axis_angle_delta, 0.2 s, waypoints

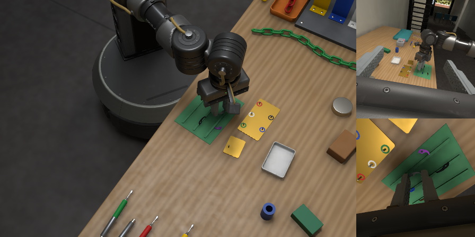R 696 -41 915, 0 0 -100, 3 -100 0, 21. L 531 251 1187, 67 -74 -7, -74 -67 -7, 110. Camera 1213 -352 1869, -48 18 -86, 38 93 -1

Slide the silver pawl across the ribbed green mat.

right position: 0.2 0.6 -0.1; rotation: 0.00 0.00 -1.00 9.0; gripper: 1.8
left position: 0.0 0.0 0.0
